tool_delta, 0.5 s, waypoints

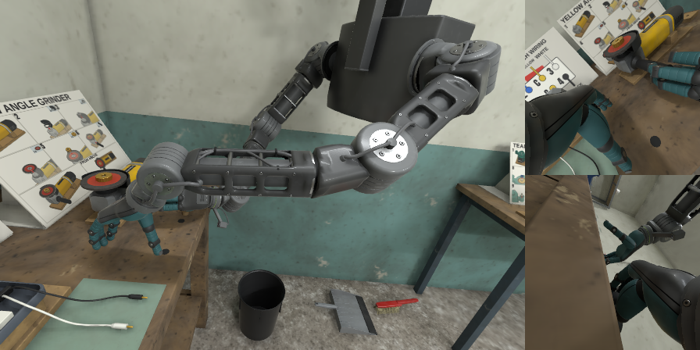R -246 368 546, -99 12 1, -7 -54 -84, 17, tips 15 30 124, 25 60 125, 4 63 125, -10 42 56. L -236 373 398, 1 100 -1, 97 -1 -23, 96, tips 15 12 123, 21 -106 124, 4 -106 125, -13 -107 122. Base. Camera 427, 4 43 90, 99 -10 0

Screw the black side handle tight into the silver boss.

R498496500500499564485t504538482i496484494m500481491r500500500 L501500500 B500500500
